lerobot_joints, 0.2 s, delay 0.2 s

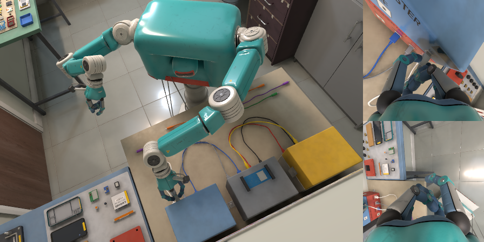R joints 39 64 -13 144 60 -115 -105, 394 -328 181, 56 -14 -82, -79 20 -58, 0, tips 0 24 80, 13 0 123, 0 -5 97, -13 0 123. L joints 101 16 -97 51 78 -79 -81, 645 97 117, 43 36 -83, 63 54 56, 0, tips 0 -24 79, 13 0 123, 0 5 97, -12 0 123. Torso joints 425. Base. Camera 747 266 1021, -40 -23 -89, -26 96 -13
{"right_j1.pos": 39.5, "right_j2.pos": 63.7, "right_j3.pos": -13.1, "right_j4.pos": 143.8, "right_j5.pos": 59.7, "right_j6.pos": -114.9, "right_j7.pos": -105.3, "right_grip.pos": 0, "right_thumb_x.pos": 0.0, "right_thumb_y.pos": 24.0, "right_thumb_z.pos": 79.6, "right_index_x.pos": 13.3, "right_index_y.pos": 0.0, "right_index_z.pos": 123.0, "right_middle_x.pos": 0.0, "right_middle_y.pos": -5.1, "right_middle_z.pos": 97.2, "right_ring_x.pos": -13.1, "right_ring_y.pos": 0.0, "right_ring_z.pos": 123.3, "left_j1.pos": 101.2, "left_j2.pos": 15.9, "left_j3.pos": -97.3, "left_j4.pos": 51.2, "left_j5.pos": 78.1, "left_j6.pos": -79.5, "left_j7.pos": -80.9, "left_grip.pos": 0, "left_thumb_x.pos": 0.0, "left_thumb_y.pos": -24.0, "left_thumb_z.pos": 79.5, "left_index_x.pos": 12.9, "left_index_y.pos": 0.0, "left_index_z.pos": 122.6, "left_middle_x.pos": 0.0, "left_middle_y.pos": 5.1, "left_middle_z.pos": 96.9, "left_ring_x.pos": -12.2, "left_ring_y.pos": 0.0, "left_ring_z.pos": 122.7, "t1.pos": 425.5, "forward.pos": 0.0, "left.pos": 0.0, "turn_left.pos": 0.0}

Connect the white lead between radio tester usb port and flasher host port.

{"right_j1.pos": 39.6, "right_j2.pos": 63.6, "right_j3.pos": -13.2, "right_j4.pos": 143.7, "right_j5.pos": 59.6, "right_j6.pos": -114.9, "right_j7.pos": -105.3, "right_grip.pos": 0, "right_thumb_x.pos": 0.0, "right_thumb_y.pos": 23.8, "right_thumb_z.pos": 84.7, "right_index_x.pos": 13.2, "right_index_y.pos": 0.0, "right_index_z.pos": 123.0, "right_middle_x.pos": 0.0, "right_middle_y.pos": -12.0, "right_middle_z.pos": 85.2, "right_ring_x.pos": -12.8, "right_ring_y.pos": 0.0, "right_ring_z.pos": 123.1, "left_j1.pos": 101.0, "left_j2.pos": 15.0, "left_j3.pos": -97.4, "left_j4.pos": 49.0, "left_j5.pos": 78.1, "left_j6.pos": -79.9, "left_j7.pos": -83.4, "left_grip.pos": 0, "left_thumb_x.pos": 0.0, "left_thumb_y.pos": -23.8, "left_thumb_z.pos": 84.6, "left_index_x.pos": -1.3, "left_index_y.pos": 0.0, "left_index_z.pos": 115.5, "left_middle_x.pos": 0.0, "left_middle_y.pos": 12.1, "left_middle_z.pos": 85.2, "left_ring_x.pos": 2.7, "left_ring_y.pos": 0.0, "left_ring_z.pos": 114.7, "t1.pos": 425.4, "forward.pos": 0.0, "left.pos": 0.0, "turn_left.pos": 0.0}
